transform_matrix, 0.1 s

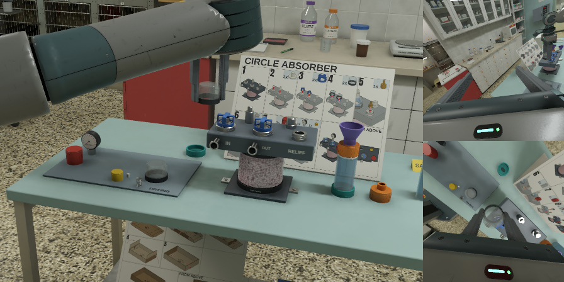R 690 -348 222, 0 1 -100, 69 -73 0, 56. L 601 182 442, 83 -52 -20, -55 -82 -17, 128. Base. Camera -390 -825 575, 85 37 -37, 41 -91 3
right matrix: 0.728 0.686 -0.001 0.690 0.686 -0.728 0.006 -0.348 0.003 -0.005 -1.000 0.222; gripper: 0.056
left matrix: 0.078 -0.548 0.833 0.601 -0.254 -0.819 -0.515 0.182 0.964 -0.171 -0.203 0.442; gripper: 0.128
base: 0.000 0.000 0.000

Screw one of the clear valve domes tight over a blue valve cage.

right matrix: 0.632 0.775 -0.004 0.689 0.775 -0.632 -0.006 -0.416 -0.008 0.001 -1.000 0.241; gripper: 0.053
left matrix: 0.078 -0.548 0.833 0.601 -0.254 -0.819 -0.515 0.183 0.964 -0.172 -0.203 0.443
